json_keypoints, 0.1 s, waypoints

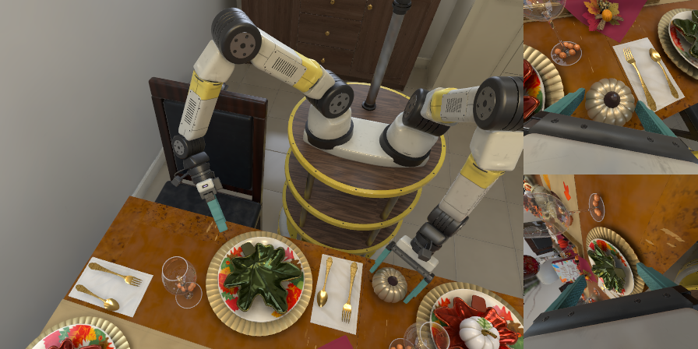R 520 -382 124, 54 55 -64, -57 -32 -75, 110. L 529 150 45, 46 -29 -84, -54 -84 0, 110. Camera 980 -118 1043, -58 -17 -79, -28 96 0
{"right": {"points": [455.2, -447.7, 201.4, 557.3, -361.6, 173.5, 482.6, -403.0, 75.5]}, "left": {"points": [473.5, 184.9, 145.5, 493.9, 95.4, 44.4, 563.6, 205.1, 45.0]}}

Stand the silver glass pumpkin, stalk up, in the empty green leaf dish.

{"right": {"points": [454.8, -447.5, 200.3, 557.2, -361.4, 173.4, 483.1, -402.1, 74.7]}, "left": {"points": [473.5, 185.0, 145.5, 494.0, 95.5, 44.5, 563.6, 205.3, 45.0]}}
